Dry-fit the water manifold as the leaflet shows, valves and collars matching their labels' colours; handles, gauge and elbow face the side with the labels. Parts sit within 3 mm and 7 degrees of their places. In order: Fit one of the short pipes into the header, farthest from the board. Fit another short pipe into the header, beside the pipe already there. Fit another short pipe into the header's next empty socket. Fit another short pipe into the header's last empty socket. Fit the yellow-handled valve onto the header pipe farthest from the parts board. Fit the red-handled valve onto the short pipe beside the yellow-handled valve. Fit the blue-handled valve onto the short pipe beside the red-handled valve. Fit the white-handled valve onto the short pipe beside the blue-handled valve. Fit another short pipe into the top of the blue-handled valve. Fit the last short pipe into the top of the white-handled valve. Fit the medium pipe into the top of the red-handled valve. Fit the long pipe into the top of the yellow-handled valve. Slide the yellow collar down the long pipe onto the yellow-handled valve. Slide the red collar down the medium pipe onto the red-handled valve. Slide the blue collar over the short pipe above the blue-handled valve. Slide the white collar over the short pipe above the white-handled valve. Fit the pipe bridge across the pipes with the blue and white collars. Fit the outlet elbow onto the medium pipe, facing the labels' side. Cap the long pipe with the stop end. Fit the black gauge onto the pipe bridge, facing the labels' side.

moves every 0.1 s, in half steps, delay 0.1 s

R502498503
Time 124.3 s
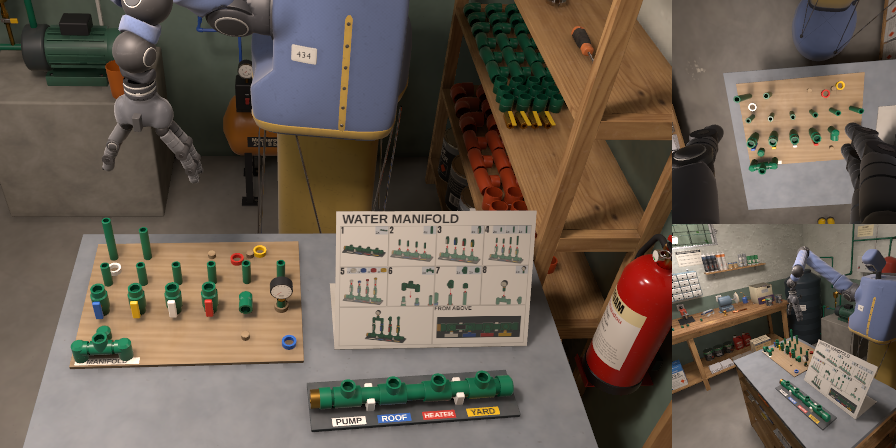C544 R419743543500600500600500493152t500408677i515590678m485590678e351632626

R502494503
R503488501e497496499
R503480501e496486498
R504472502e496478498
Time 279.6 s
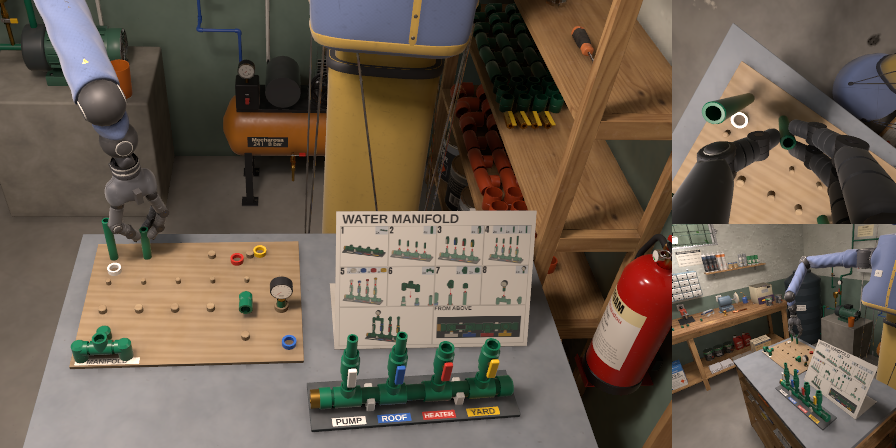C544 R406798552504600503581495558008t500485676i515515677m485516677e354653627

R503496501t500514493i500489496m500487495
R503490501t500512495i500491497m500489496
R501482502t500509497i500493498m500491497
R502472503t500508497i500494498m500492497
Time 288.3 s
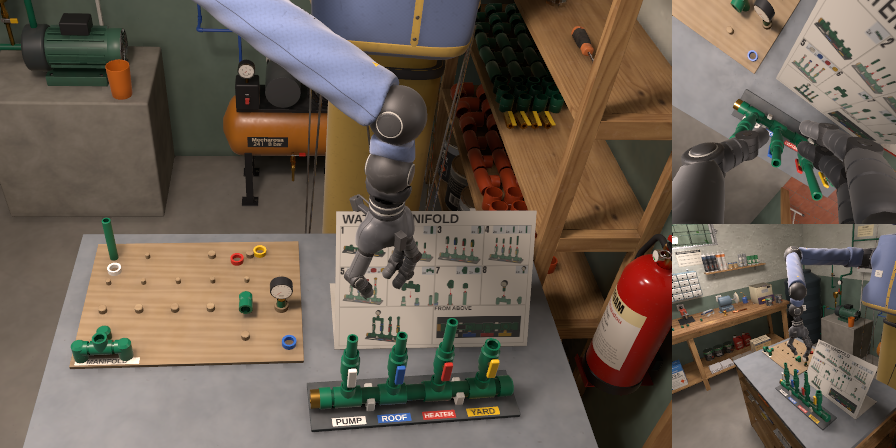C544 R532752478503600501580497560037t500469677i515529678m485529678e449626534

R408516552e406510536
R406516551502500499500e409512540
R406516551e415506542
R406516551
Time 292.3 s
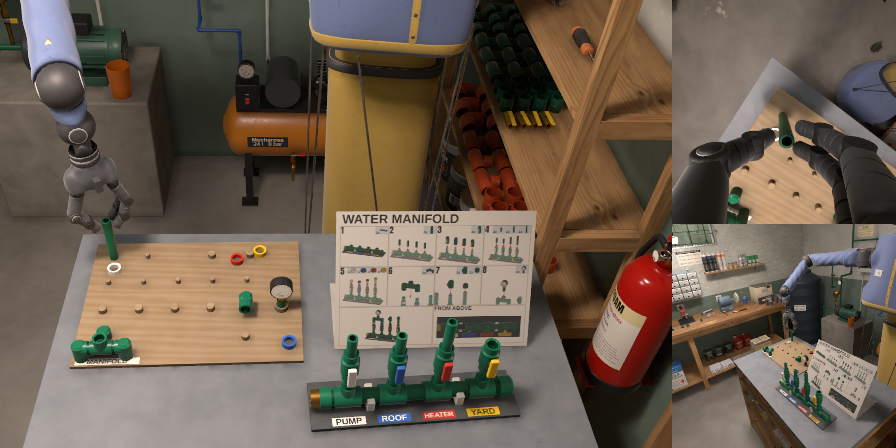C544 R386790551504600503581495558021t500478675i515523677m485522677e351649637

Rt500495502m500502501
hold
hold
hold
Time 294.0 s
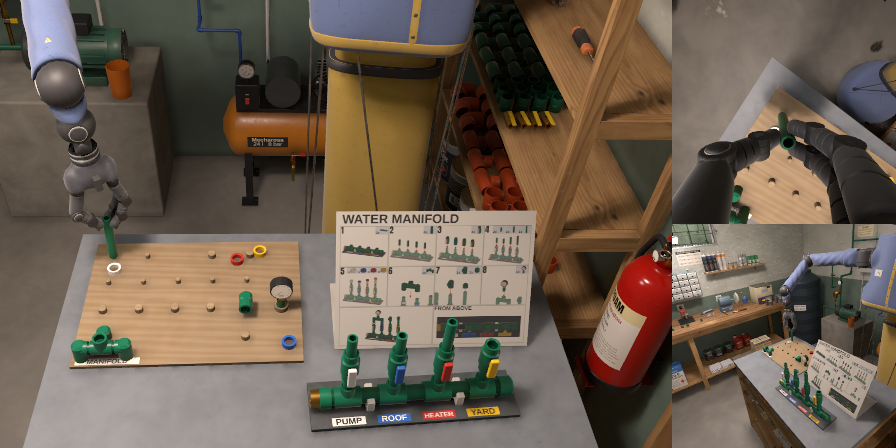C544 R386788551505600503581495558007t500485675i515513677m485516677e351649638

R504462502m500495498
R502468503
R501474502t500506498
R503482501
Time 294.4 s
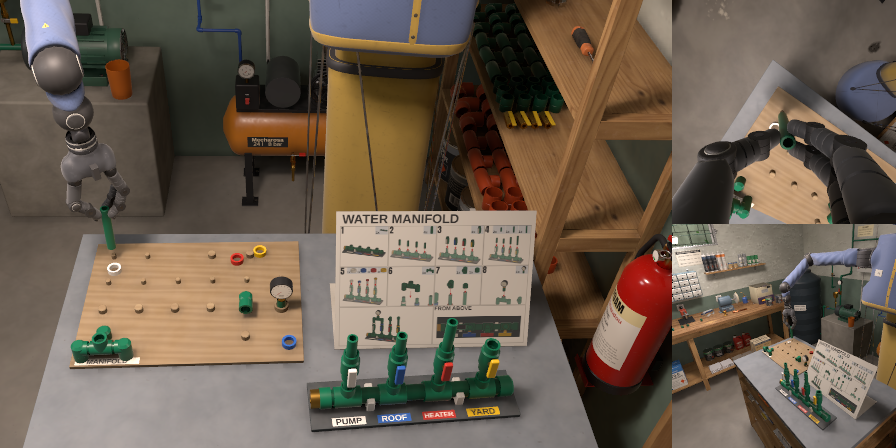C544 R386781551504600502581495558007t500485676i515513677m485516677e350648641

hold
Ri500498500m500495499
hold
Rt500505498
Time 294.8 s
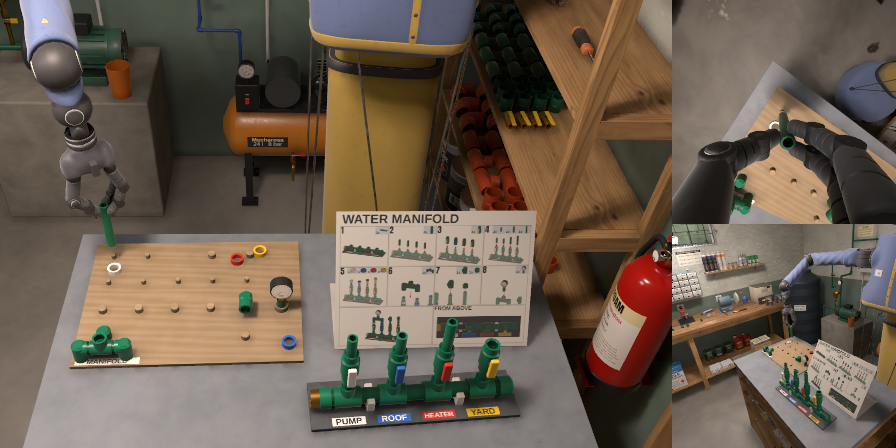C544 R386779551504600503581495558007t500485676i515513677m485516677e350647641

R511494498t500504499i500497499m500495498
R526488492t500503499i500498499m500496498
R547482480t500502499
R568478472i500499500m500497499
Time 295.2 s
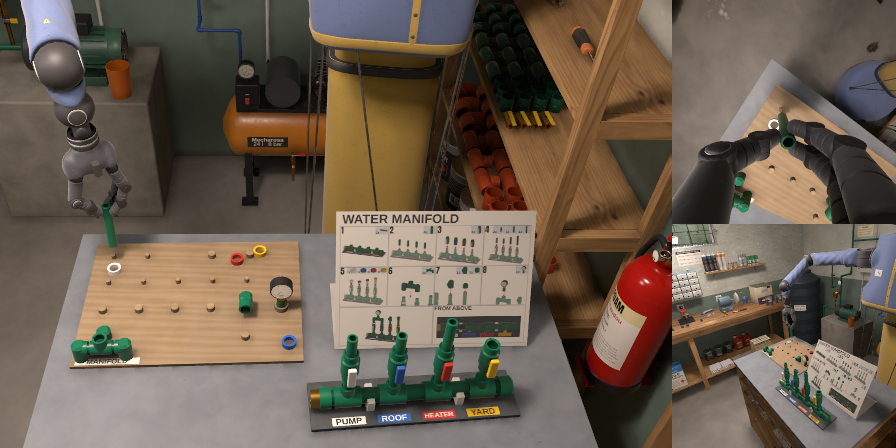C544 R389778550505600503581495558008t500485676i515514678m485516677e351647640

R585474465
R593470462
R598466459t500504499i500498499
R599466458m500496499
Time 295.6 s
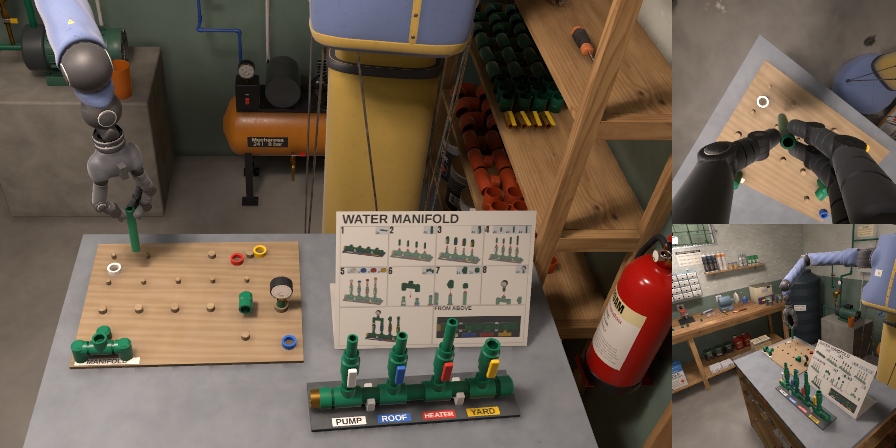C544 R405773542504600503581495558008t500484676i515514678m485516677e354646627

R599468458e533464413
R596470460e536458413
R596466457
R599468460502498499500
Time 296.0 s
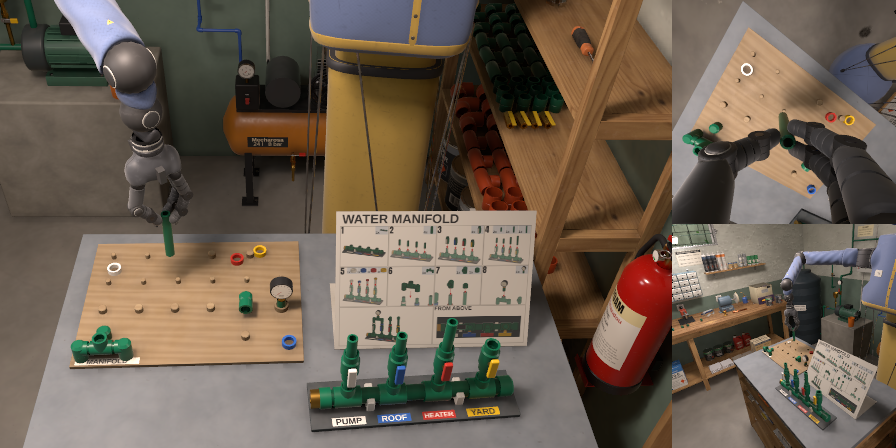C544 R427767533504600503581495558008t500485676i515514678m485516678e361640608

R597468461t500503499i500499500
R596468460m500497499e549486422
R598468459e551486422
R599468458e552486427
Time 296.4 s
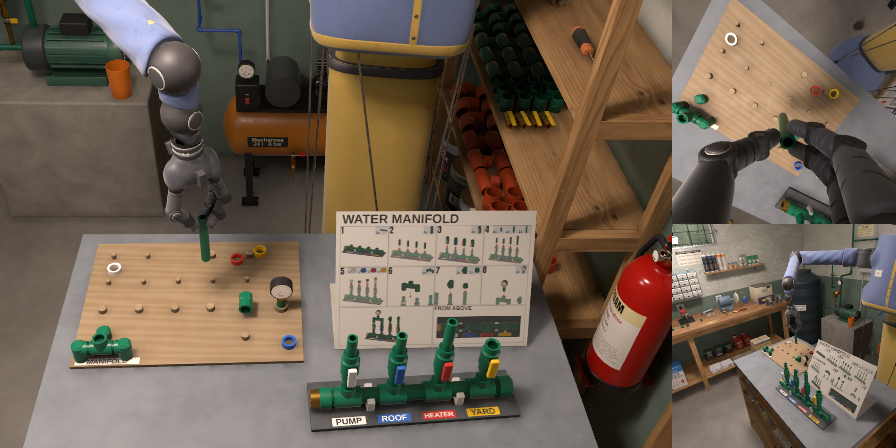C544 R448761524504600503581495559008t500484676i515514678m485516678e371637590

R600468459t500502499e556484429
R600468459e560486428
R598466459499500498500e562484432
R598468459i500499500e572460432
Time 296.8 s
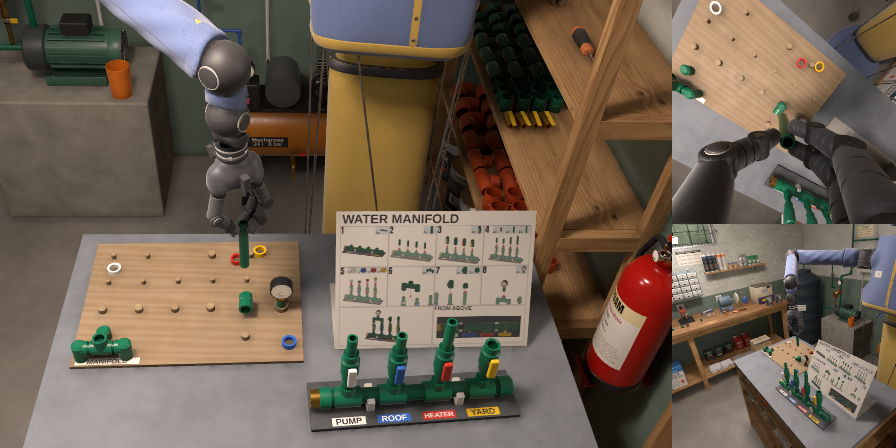C544 R470754514504600503581495559008t500484676i515514678m485516678e385633573

R598468459t500503499e579454435
R598468459
R598468459t500504499m500496499
R598468459t500503499i500499499
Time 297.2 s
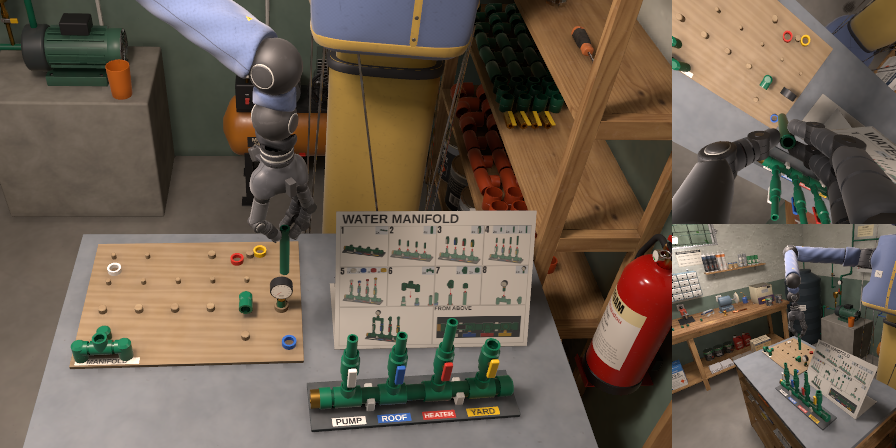C544 R491748504505600503581494559008t500484676i515514678m485516678e403625558

R598468459m500497499e578490448
R597470461t500502499e586484449
R599468460
R599468460499498498500e589474460
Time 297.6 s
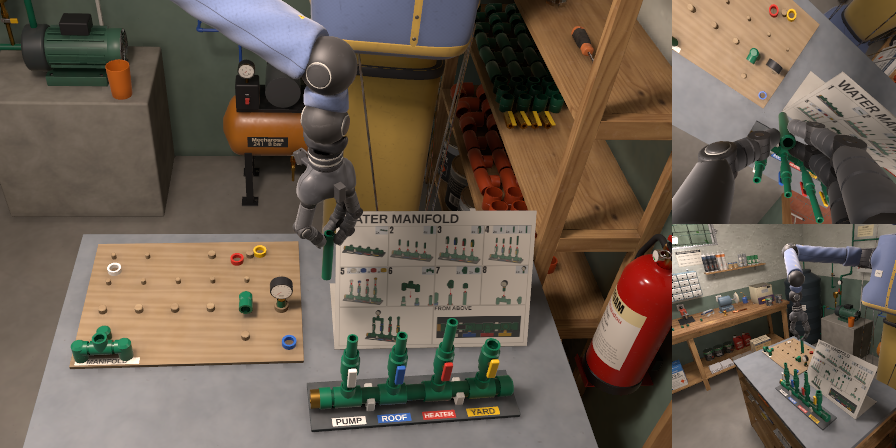C544 R512741495505600503581494559008t500484676i515514678m485516678e421621546

R598468459t500503499e601456464
R598466459t500504499m500496499e600468466
R599468460i500498500e594490468
R598468459e594496471
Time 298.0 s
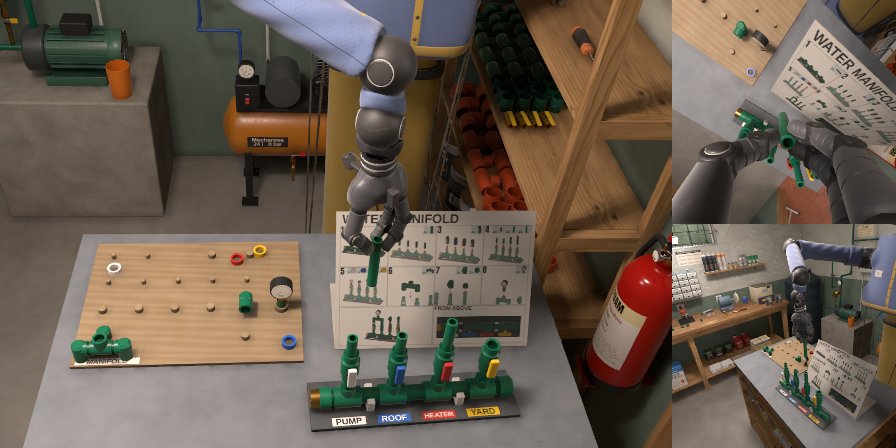C544 R534735485505600504580494559008t500484676i515514678m485516678e443614538

R596470460
R597470461t500503499i500499500
R599474460t500502499m500497499
R599480460t500501499i500501500m500498499
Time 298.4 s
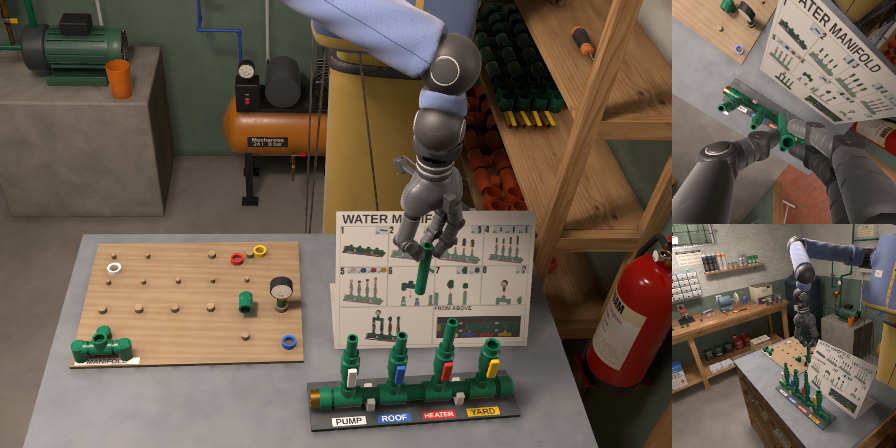C544 R555729476505600504580494559008t500484677i515514678m485516678e464612533

R594488461e612504487
R586500464t500501500m500499500
R575514469t500502499i500499499m500498499
R564530474t500504499i500497499m500496499
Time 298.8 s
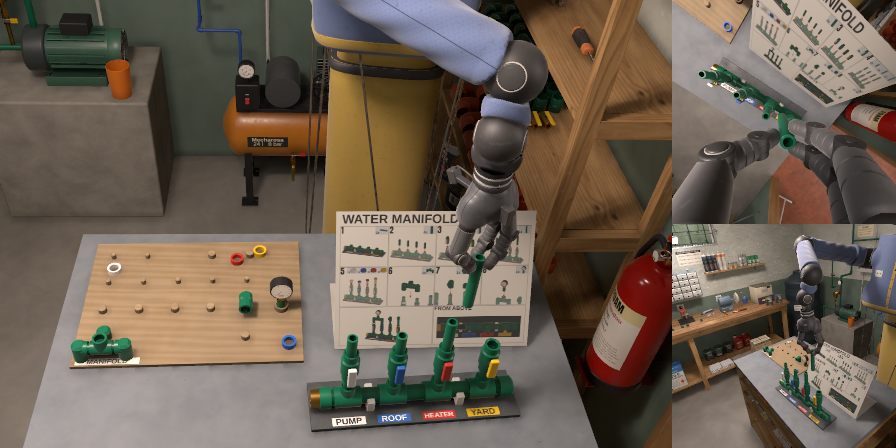C544 R576727467505600504580493559009t500484676i515515678m485516678e488613531

R552544480
R537556487
R522556493i500498500
R509548499t500503499i500499500m500497499
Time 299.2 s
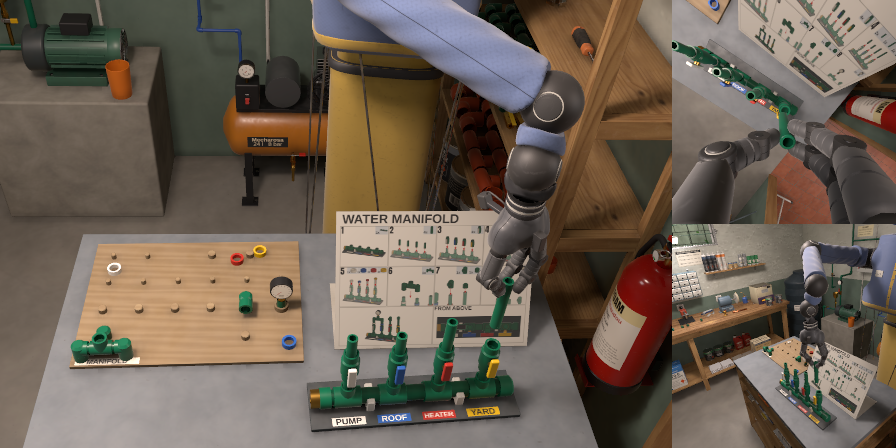C544 R588736462505600504580494559008t500484676i515514678m485516678e503622529

R503530501t500502499m500498499
Ri500500499
R501500504t500501500
Rm500499500
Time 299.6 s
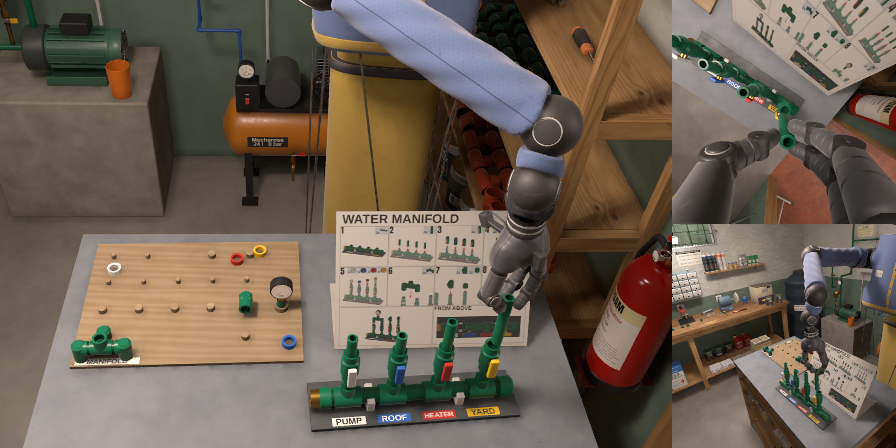C544 R589744461505600503580494559009t500484676i515514678m485516678e504627529

Rt500503499i500499500m500497499
Ri500498500
hold
R499498503
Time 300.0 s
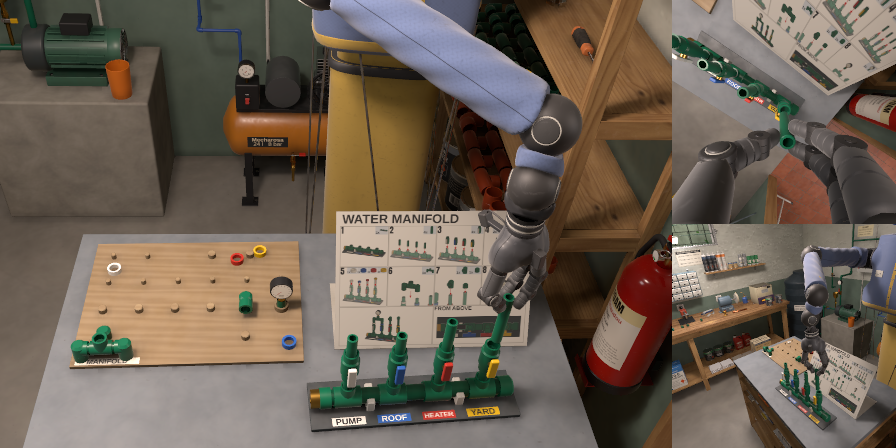C544 R589744461505600503580494559009t500484677i515515678m485516678e504627529

Rt500502499i500499500
Rm500498499
hold
Rt500501500
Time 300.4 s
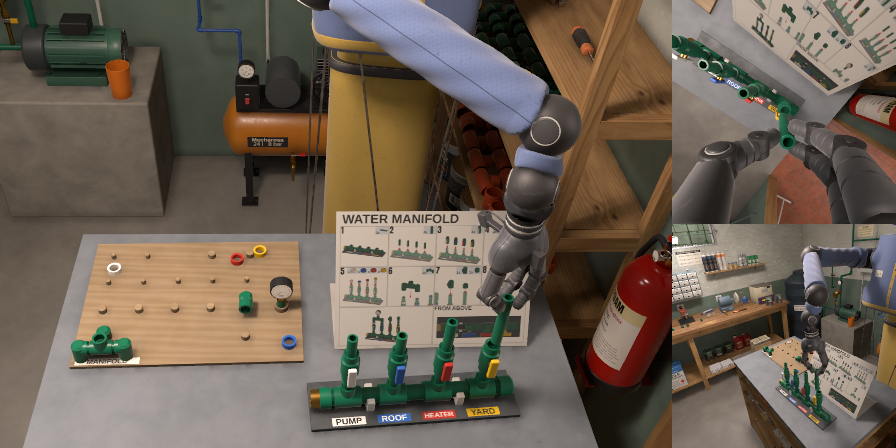C544 R588744461505600503580494559009t500484676i515515678m485516678e504627529

Rt500502499m500497499
R503502508
R503508512501500502500
R502512513
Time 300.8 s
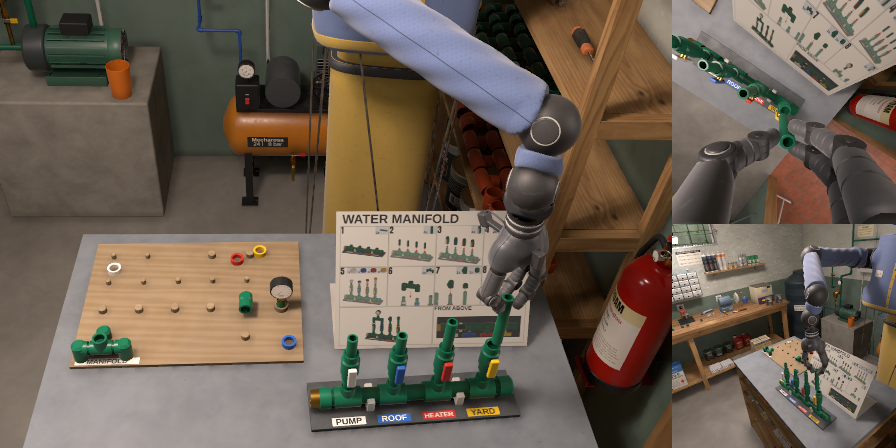C544 R589744462505600503580494559009t500484676i515514678m485516678e504627529

R502514511t500503499
R503514508
R502514506i500498499
R502514503
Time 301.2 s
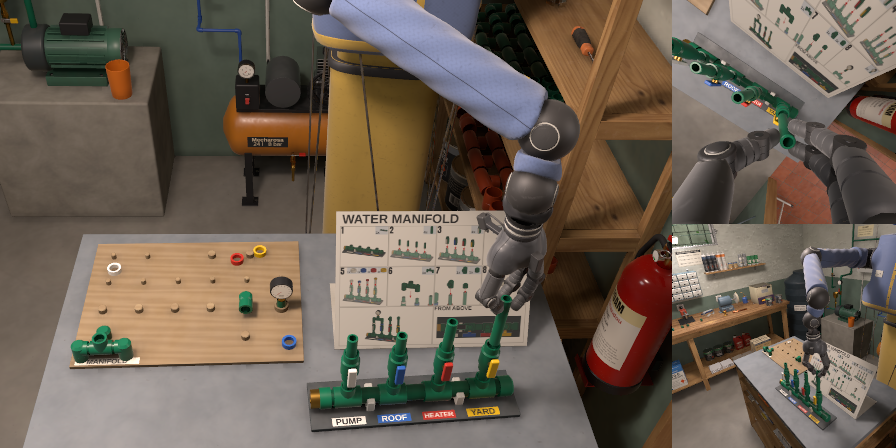C544 R589747464505600504580494559009t500484676i515514678m485516678e504629528

R501514502
R501514502i500499500
R502514503
R502514503
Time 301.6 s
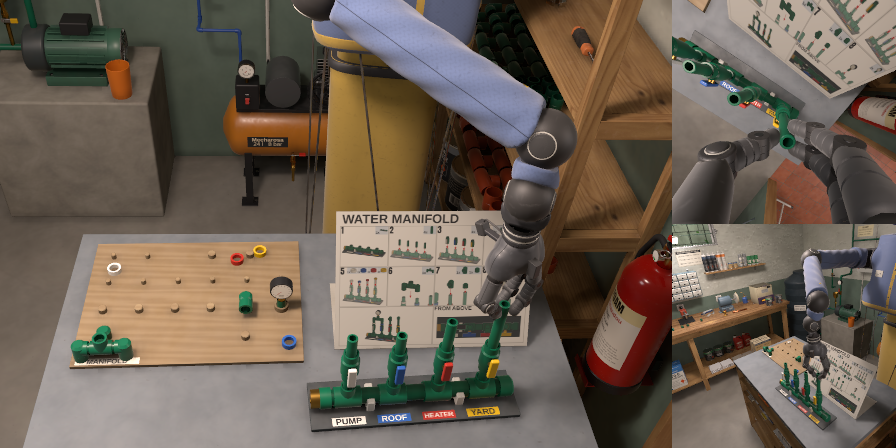C544 R589751464505600504580494559008t500484676i515514678m485516678e504631528

R501512502
R502506503
hold
hold
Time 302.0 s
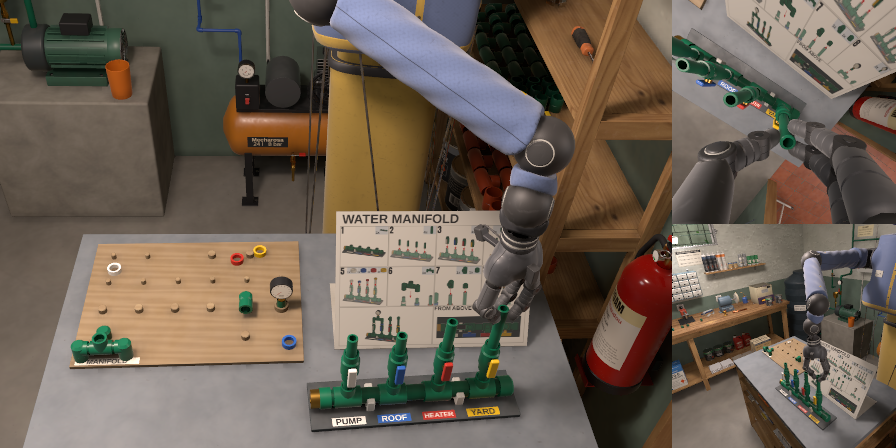C544 R589754464505600504580494559008t500484676i515514678m485516678e504633528

Ri500498499
R501500502i500499499
Rt500501500i500499500m500499500
R502498503t500499500i500501500m500501500
R502496503t500498500i500503500m500502500
R501494504t500496500i500504500m500504500
R502488503t500495500i500505500m500505500e516494502
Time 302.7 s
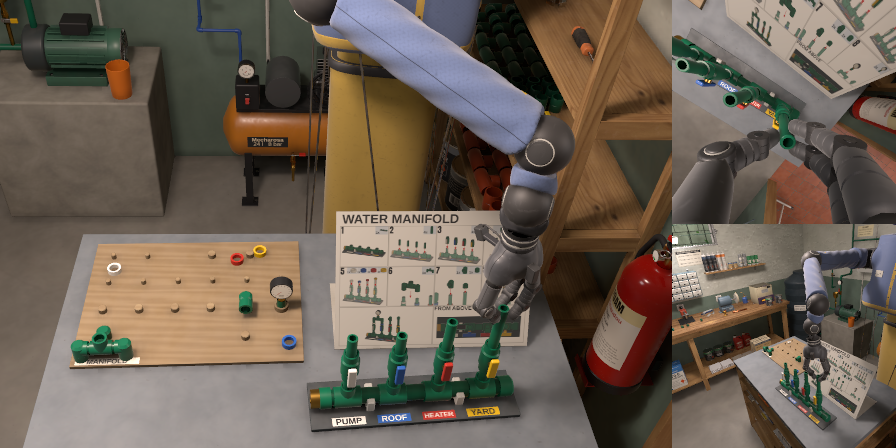C544 R589754464505600504580494559010t500483676i515515678m485517678e504633528

R501478502t500488500i500513500m500512500
R501460504t500483500i500518500m500517500
R497446507500498500500i500515500m500513500
R488440515
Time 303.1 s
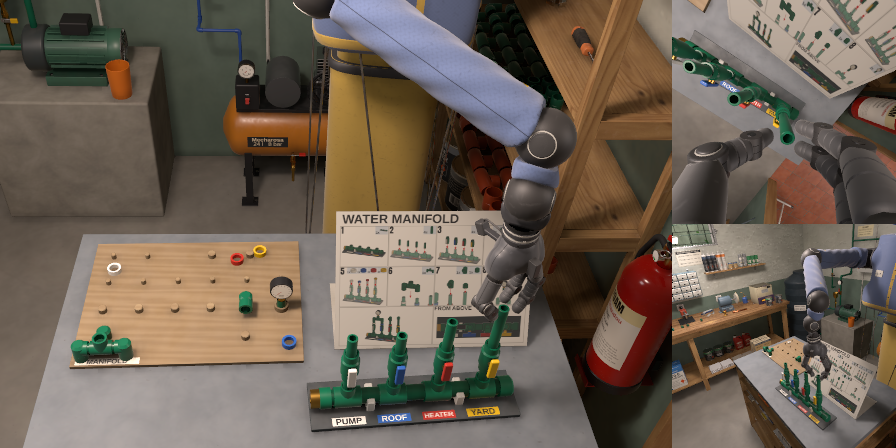C544 R589749464505600503580494559033t500472677i515527678m485528678e504629528

R473444525501498502500
R457452536501494502500
R447462547500490500500
R434474556500488500500e418470507
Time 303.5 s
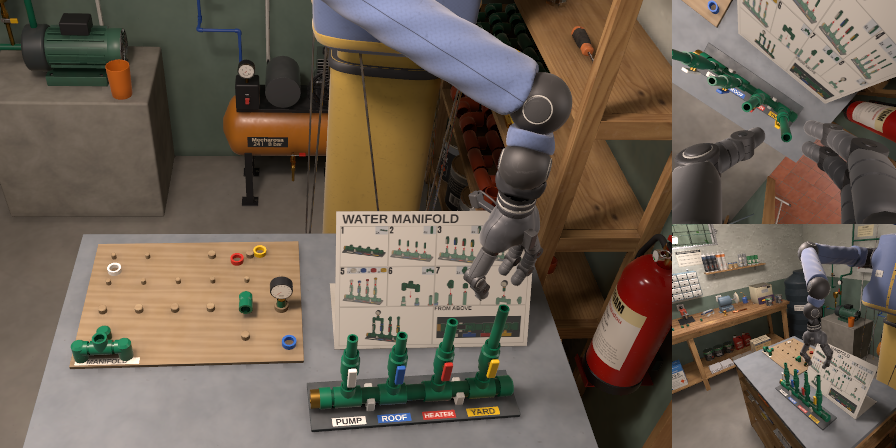C544 R583737469504600503578495562049t500464676i515535678m485535678e494620529

R424484566503486501500e413474510
R421492570503482501500e410482512
R420500571501482502500e411488514
R418504572501482502500e415490516
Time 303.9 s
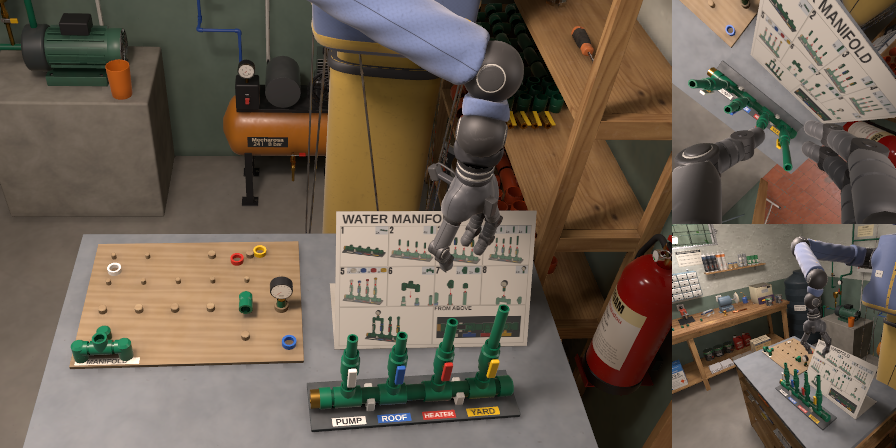C544 R567734482504600503571495570049t500464676i515535678m485535678e473613531

R420506571503482501500
R420508571501482502500
R418510572501482502500
R420510571501482502500e418496529
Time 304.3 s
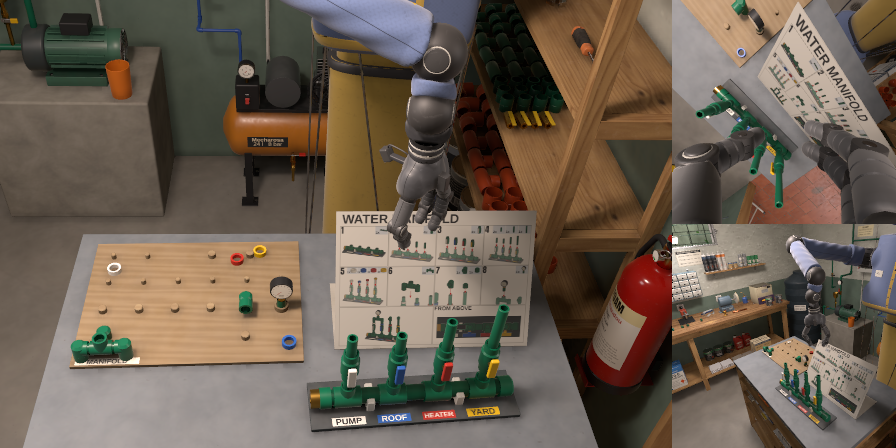C544 R548735497503600503561496579049t500464676i515536678m485535678e452611536

R420508571501482502500e425492531
R420508571501482502500
R421508570501482502500
R421508570501482502500
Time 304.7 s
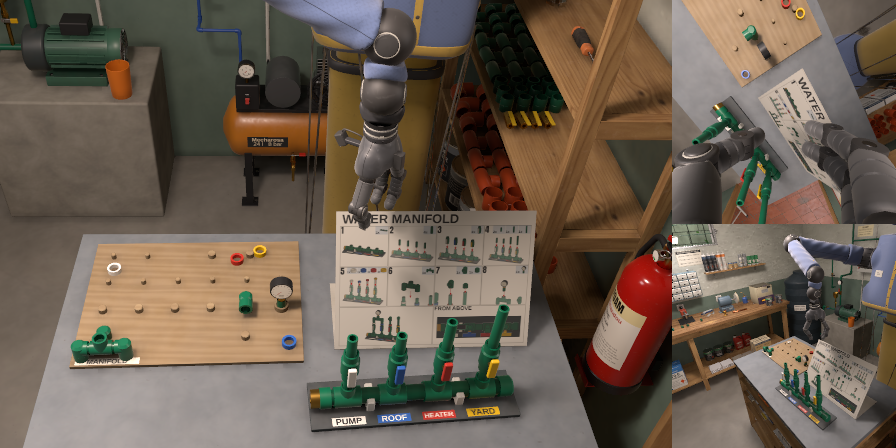C544 R529737512502600502549497587049t500464676i515536678m485535678e433609544

R420508571501482502500e424500544
R420508571501484502500e421500548
R423506568501484502500e422504550
R423510568501482502500e428508551
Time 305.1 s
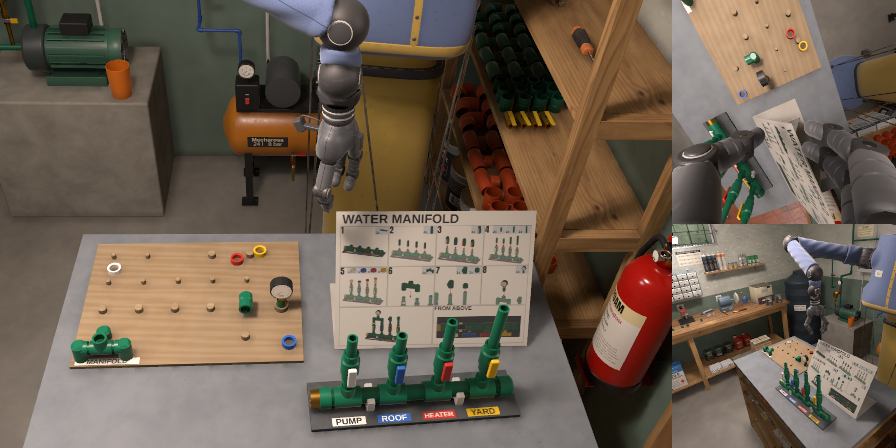C544 R511739527501600502537498593049t500464676i515536678m485535678e415609553

R427514563501484502500e431512551
R435520558501486502500e437518547
R444526552501486502500e446522541
R446538548501486502500e446532538
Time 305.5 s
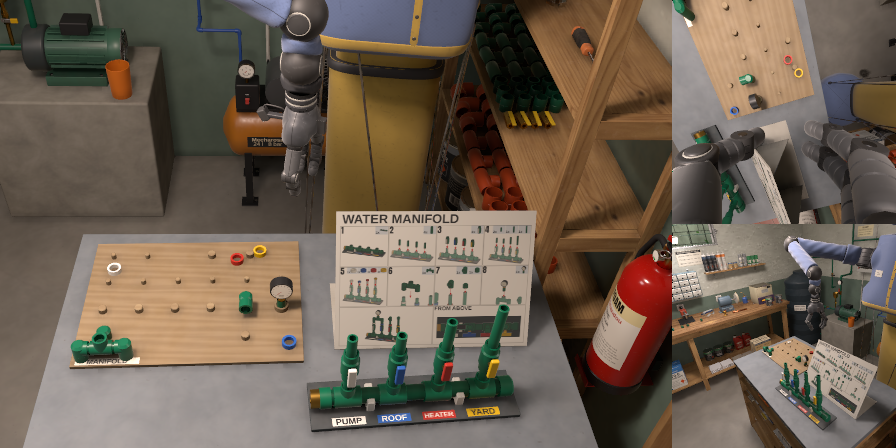C544 R494743541501600502525498597049t500464676i515536678m485535678e400611564

R447552547500484500500e445542540
R452564544498484501500e452548532
R456572539499486503500e459554525
R465578533501486502500e469558518
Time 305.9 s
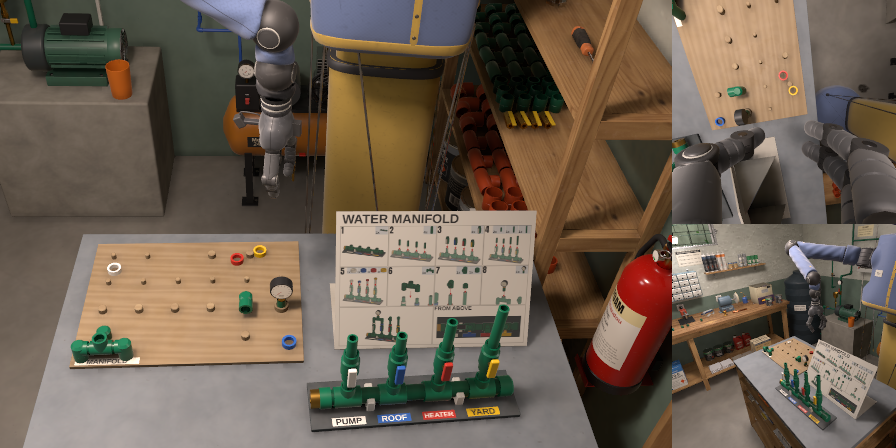C544 R482755550501600502514498599049t500464676i515536678m485535678e389619572

R473580525498484501500e476558514
R478586522498484501500e480560509
R482592519498484501500e486566504
R485598517497484499500e489572505
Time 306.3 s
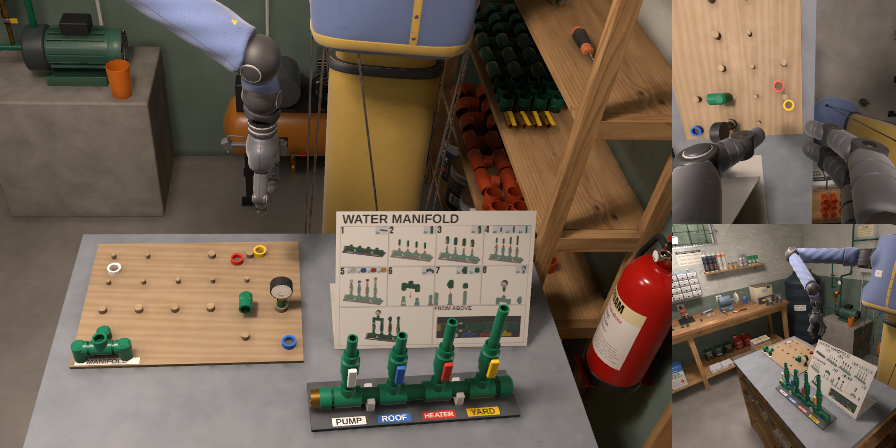C544 R475773556500600502502498600049t500464676i515536678m485535678e385631573

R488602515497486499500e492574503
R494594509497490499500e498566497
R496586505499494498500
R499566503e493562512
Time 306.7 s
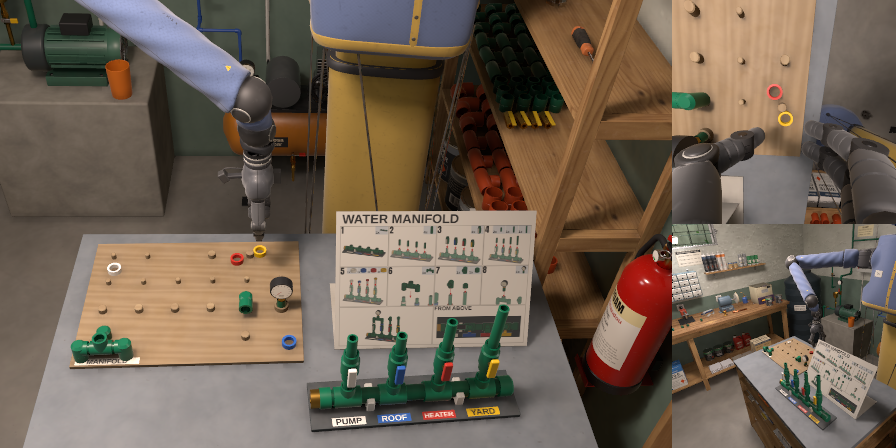C544 R472796559499600501491499600049t500464676i515536678m485535678e386646572

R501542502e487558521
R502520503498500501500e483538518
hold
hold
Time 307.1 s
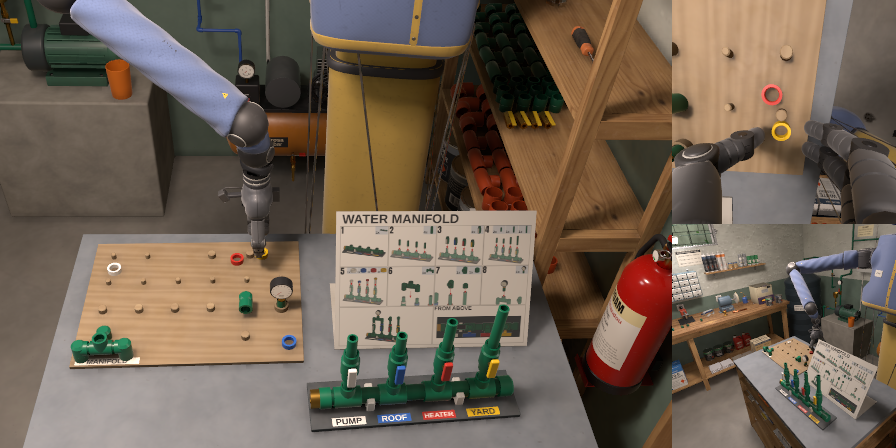C544 R471807559500600502490498600049t500464676i515536678m485535678e385657573

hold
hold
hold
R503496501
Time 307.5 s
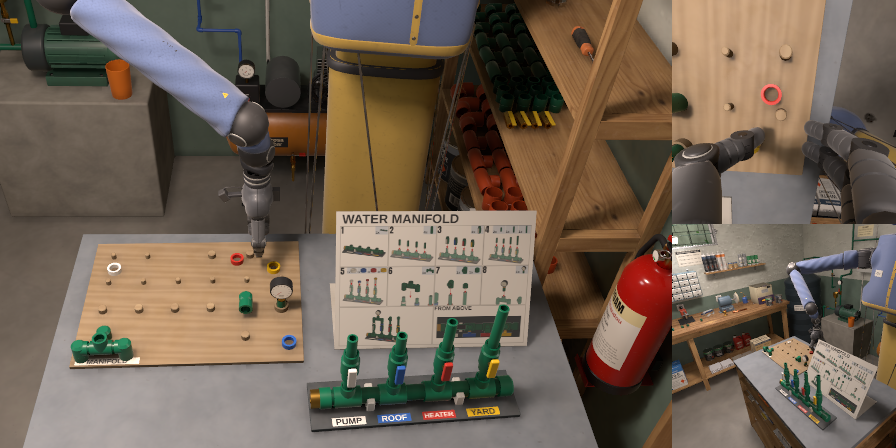C544 R471807559500600501490499600049t500464676i515536678m485535678e384658573

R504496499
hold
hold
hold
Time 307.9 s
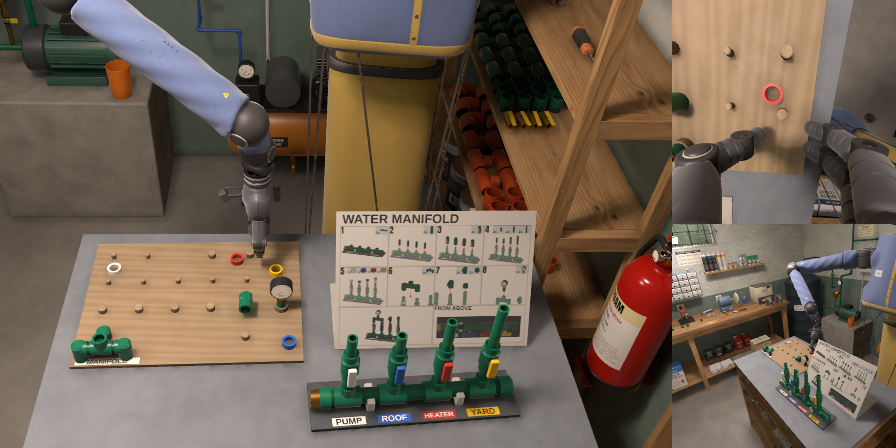C544 R472806559500600501490499600049t500464676i515536678m485535678e385657573

R509498492500512500500e494518509
R515498483500524500500e490534514
R517500482500530500500
R517498479498532501500
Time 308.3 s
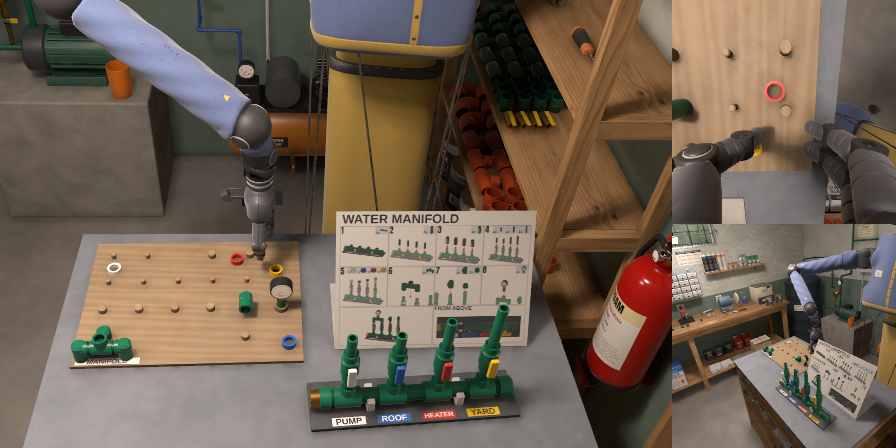C544 R473807556500600501502499600049t500464676i515536678m485535678e384661574

R518498481498532501500
R518498481500534500500
R518498481500534500500
R517498479500534500500
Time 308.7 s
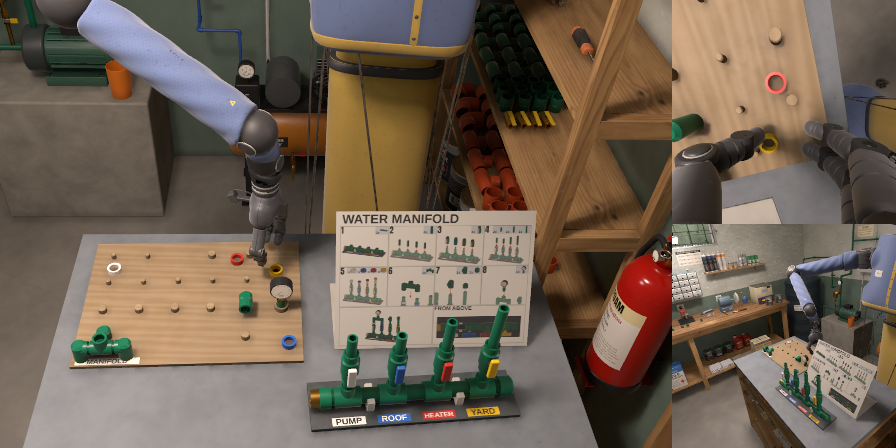C544 R477807551500600501528499596049t500464676i515536678m485535678e387664571

R517498479500534500500
R517498482498532501500
R518498481498526501500e511502488
R518498481499518498500
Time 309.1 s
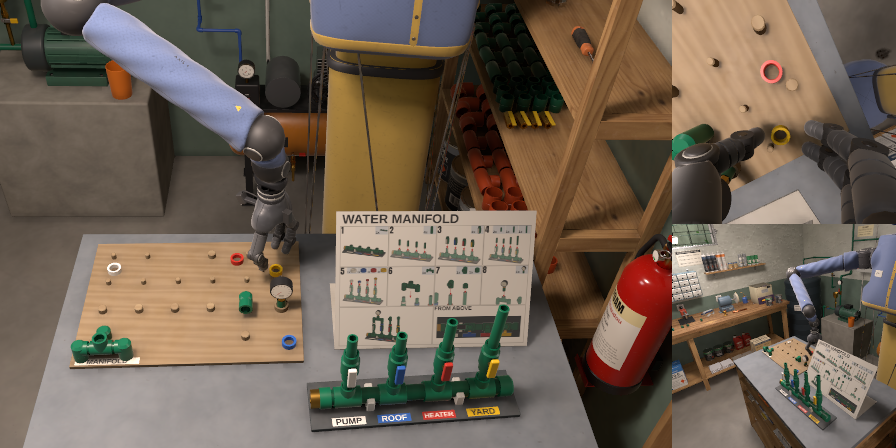C544 R480807547500600501551499586049t500464676i515536678m485535678e390666569

R513498487500510500500
hold
hold
hold
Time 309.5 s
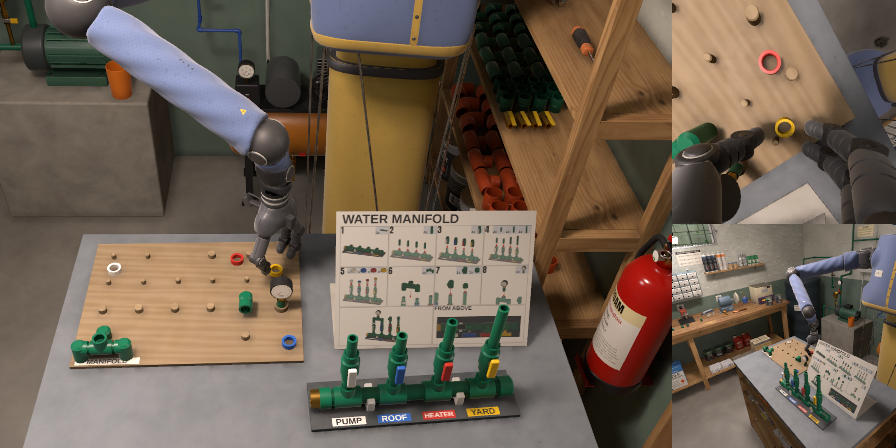C544 R482807544500600501556499583049t500464676i515536678m485535678e392666567

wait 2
R502504503t500505500i500495500m500496500
R501512502
R499518503i500495500m500496500
R499520503t500501500i500499500m500500501
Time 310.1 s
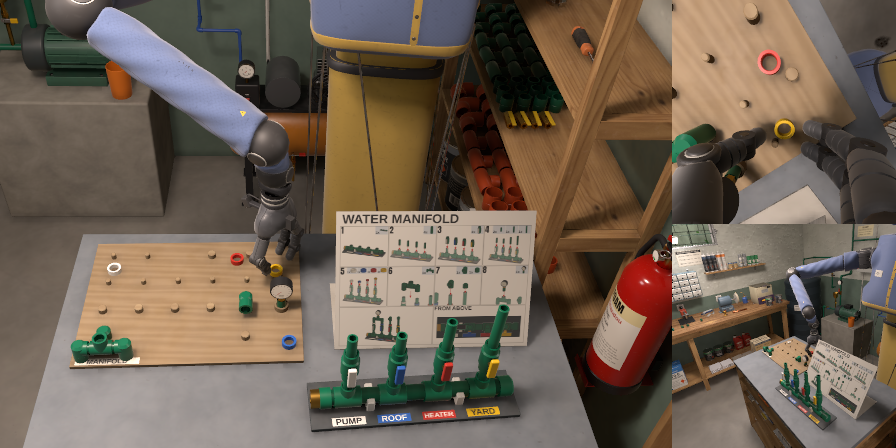C544 R482809544500600501556499583043t500467676i515532678m485533678e392667567

R502518503t500506499i500495499m500496499
R504514502t500501500i500498500m500497500
R503510501t500505499i500496499m500496499
R501506502t500498501i500501501m500499501
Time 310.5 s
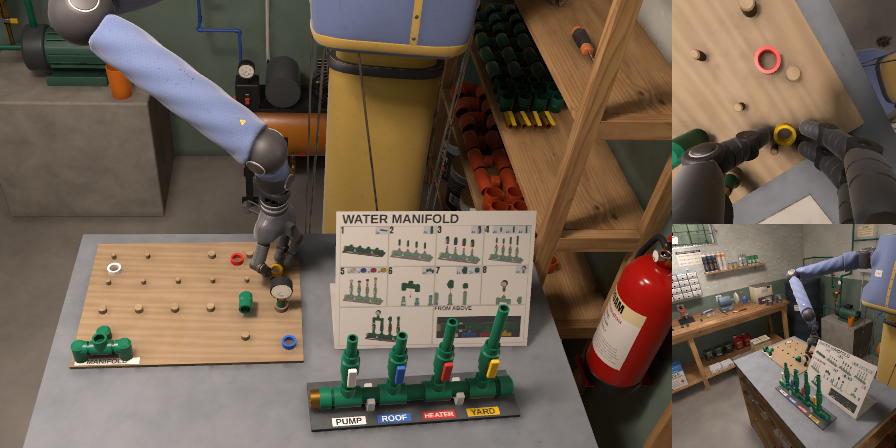C544 R482813544500600501556499583035t500471676i515529678m485530678e393670567

Ri500501500
hold
Rm500501500
hold
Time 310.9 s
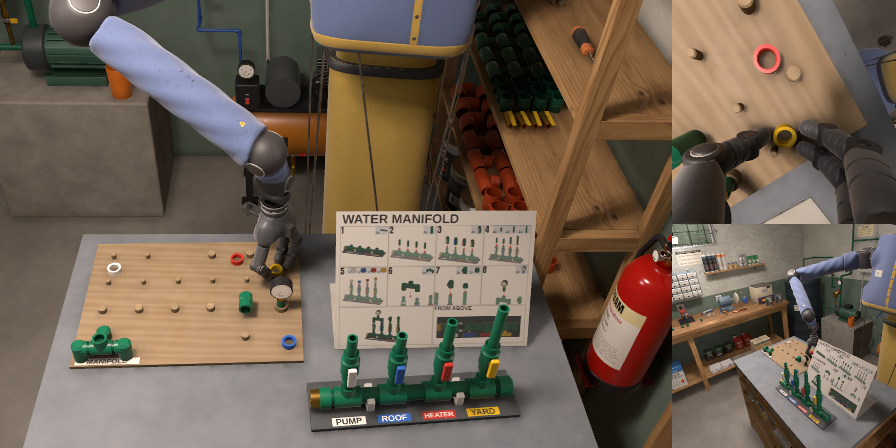C544 R482814544500600501556499583035t500471676i515529678m485528678e393670567

Rt500503500i500496500m500496500
Rt500504500m500495500
Rt500505500i500496500
Rt500505500i500496500m500495500
Ri500496500
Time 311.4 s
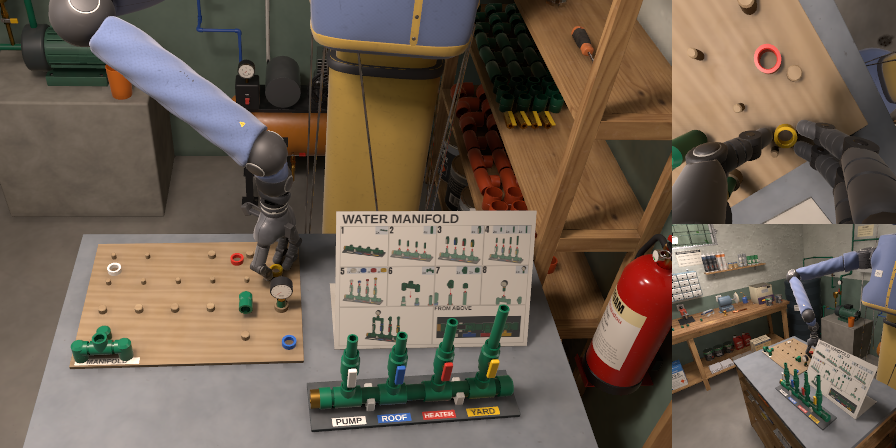C544 R482814544500600501556499583028t500474677i515525678m485524678e393670567

Rt500506498i500496499m500495498
Rt500514495i500490497m500489496
Rt500519493i500487496m500485495
R503496501t500512496i500492498m500490497
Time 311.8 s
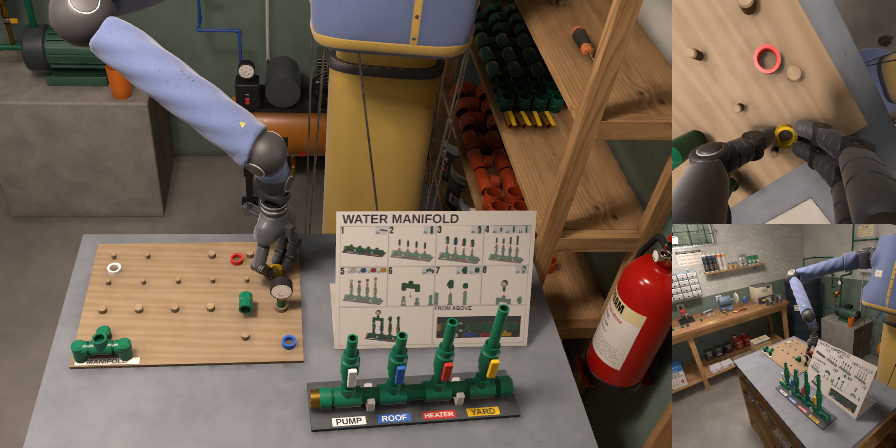C544 R482814544500600501556499583020t500478676i515521677m485521677e393671567

R503490501t500509497i500494498m500491497
R504484502t500507498i500495499m500492498
R502474503t500507498i500496499m500493498
R501466502t500506498i500497499m500494498e489478505
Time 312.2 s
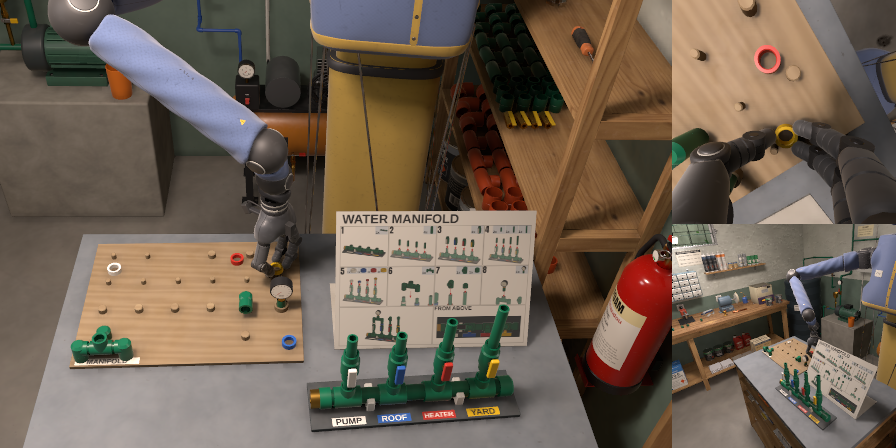C544 R482812544500600501556499583020t500478676i515521677m485521678e393670567

R501464502t500506498e489478505
R502466503500500500500t500505498i500498499m500495498e489478505
R503472501
R503478501t500504499m500495499
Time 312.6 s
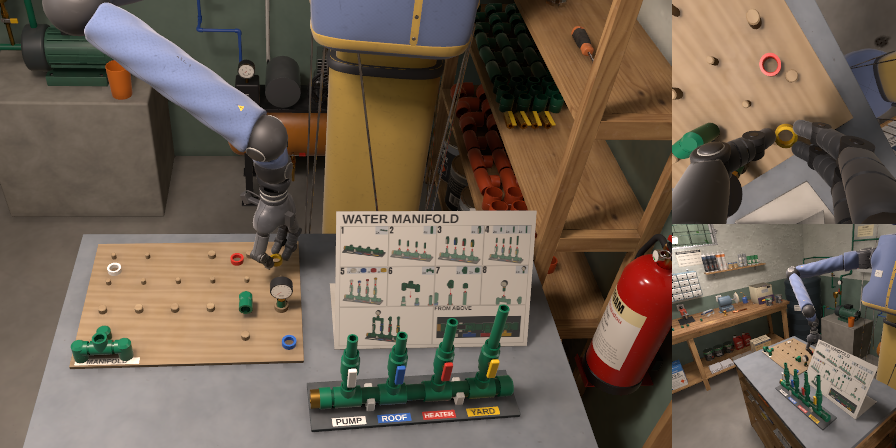C544 R482805544501600500556499583021t500478676i515521677m485521678e391665568

R504486502
Rt500506498i500497499
Rt500506498
R501498502t500505498
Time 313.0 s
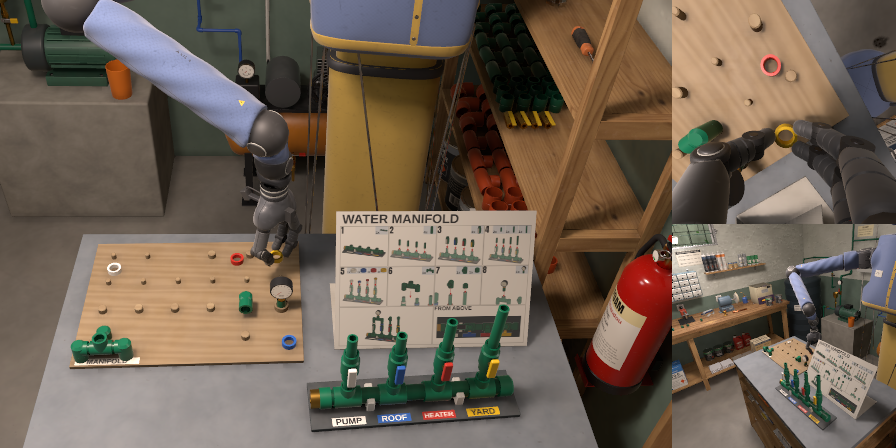C544 R482803544501600501556499583021t500478676i515521677m485521678e391663567

Ri500498499
hold
R501488502
R503472501
